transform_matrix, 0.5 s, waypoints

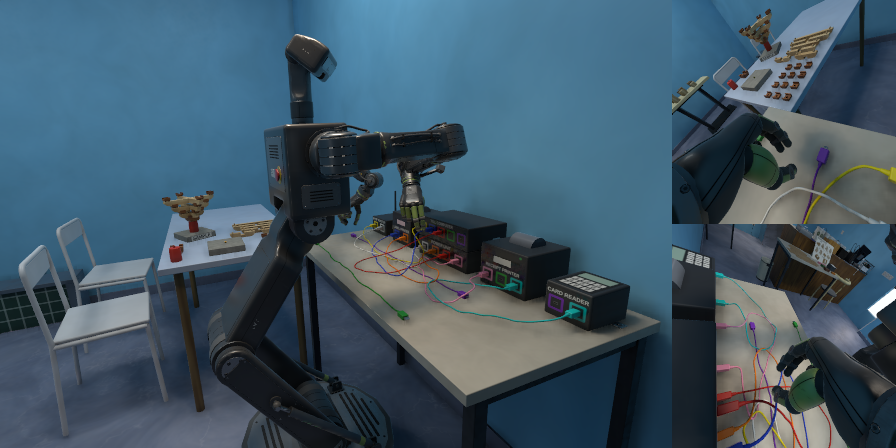R 388 -42 148, 10 -13 -99, -61 -79 4, 22, tips 15 30 123, 23 67 125, 6 67 124, -10 40 66, -21 39 59. L 327 396 82, 4 14 -99, 79 -61 -5, 25, tips 15 -27 124, 24 -67 125, 6 -67 125, -10 -40 66, -21 -39 60. Base. Camera -274 -993 444, 35 91 -24, 93 -37 -5
right matrix: 0.782 -0.615 0.103 0.388 -0.602 -0.788 -0.131 -0.042 0.162 0.040 -0.986 0.148; gripper: 0.022; thumb: 0.015 0.030 0.123; index: 0.023 0.067 0.125; middle: 0.006 0.067 0.124; ring: -0.010 0.040 0.066; little: -0.021 0.039 0.059
left matrix: 0.606 0.794 0.041 0.327 0.783 -0.605 0.141 0.396 0.136 -0.054 -0.989 0.082; gripper: 0.025; thumb: 0.015 -0.027 0.124; index: 0.024 -0.067 0.125; middle: 0.006 -0.067 0.125; ring: -0.010 -0.040 0.066; little: -0.021 -0.039 0.060
base: 0.000 0.000 0.000

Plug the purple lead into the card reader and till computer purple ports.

right matrix: 0.332 -0.943 0.032 0.382 -0.930 -0.333 -0.152 -0.159 0.154 0.020 -0.988 0.147; gripper: 0.025; thumb: 0.015 0.027 0.124; index: 0.024 0.067 0.126; middle: 0.006 0.067 0.126; little: -0.021 0.039 0.060
left matrix: 0.216 0.976 0.002 0.344 0.966 -0.214 0.147 0.399 0.144 -0.030 -0.989 0.074; thumb: 0.015 -0.027 0.125; index: 0.024 -0.066 0.125; middle: 0.006 -0.067 0.126
